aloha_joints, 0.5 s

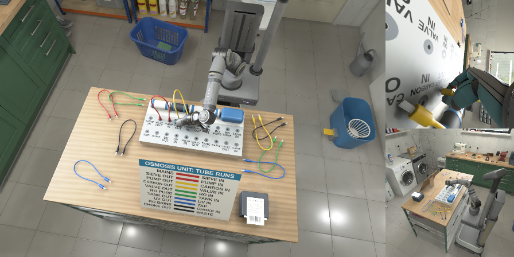R joints 37 35 31 84 -71 81 58, 462 -265 60, -55 -33 -77, 51 -86 0, 2, tips 10 29 103, 13 50 104, 6 37 56. Torso joints 466. Base. Camera 1065 -117 1191, -45 -5 -89, -16 99 2
[0.644, 0.605, 0.537, 1.464, -1.244, 1.414, 1.018, 0.02, 0.010, 0.029, 0.103, 0.013, 0.050, 0.104, 0.006, 0.037, 0.056, 0.466, 0.000, 0.000, 0.000]

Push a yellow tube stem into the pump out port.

[0.672, 0.575, 0.556, 1.471, -1.204, 1.377, 1.018, 0.22, 0.013, 0.018, 0.104, 0.013, 0.060, 0.105, 0.005, 0.037, 0.061, 0.466, 0.000, 0.000, 0.000]
